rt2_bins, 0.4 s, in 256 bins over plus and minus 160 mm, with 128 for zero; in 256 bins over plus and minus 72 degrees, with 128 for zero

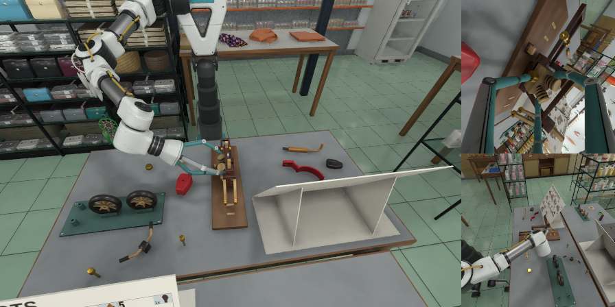R 674 -2 880, 3 84 -55, 1 55 84, 65, tips 0 -26 199, 36 25 200, -41 23 200. Base. Camera 1153 -29 1411, -71 10 -69, 14 99 0

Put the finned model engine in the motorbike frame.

0 128 130 128 128 128 128 160 128 125 129 128 128 128 128 128 128 128 128 128
